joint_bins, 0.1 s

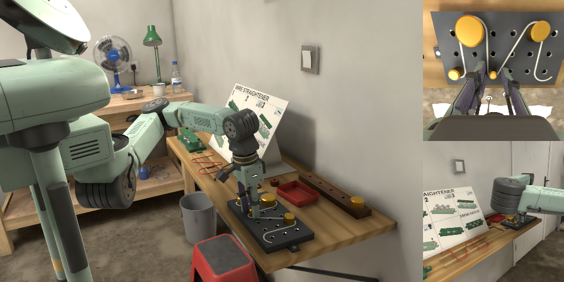R joints -46 99 76 133 79 92 107, 563 -135 44, 10 -3 -99, -28 -96 0, 29. Torso joints 569. Base. Camera 32 -711 536, 54 77 -35, 80 -60 -6

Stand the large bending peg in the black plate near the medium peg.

130 131 123 123 123 131 130 63 128 128 128 128
